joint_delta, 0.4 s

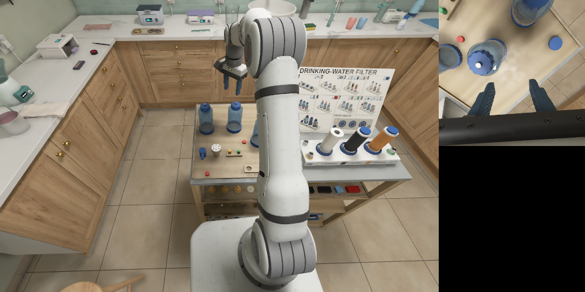R joints -1 39 75 0 66 47, 693 16 197, -1 0 -100, 72 70 -1, 54. Torso joints 499. Base. Camera -2 143 703, 60 -6 -80, -10 -100 0

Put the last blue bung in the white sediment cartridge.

R440604406501487597500 B500500500
